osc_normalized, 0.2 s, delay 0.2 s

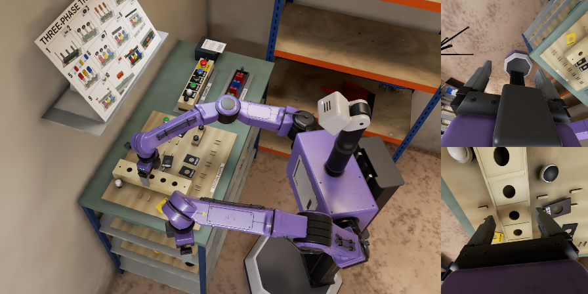R 660 -250 70, 0 0 -100, -48 -88 0, 86. L 564 160 320, 0 0 -100, 0 -100 0, 94. Base. Camera 568 611 1397, -13 -58 -81, -98 18 3

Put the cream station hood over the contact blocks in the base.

[-0.002, 0.001, -0.022, 0.000, 0.000, 0.000, -0.82, 0.000, 0.000, 0.000, 0.000, 0.000, 0.000, -1.00, 0.000, 0.000, 0.000]
